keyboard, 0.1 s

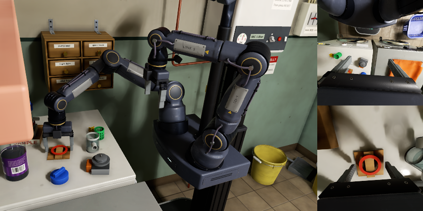R -357 739 988, 0 100 0, 98 0 22, 90. L 26 437 941, 0 100 0, 43 0 -90, 110. Base. Camera 765, 4 44 89, 100 -10 0

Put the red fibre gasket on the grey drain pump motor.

R> x25
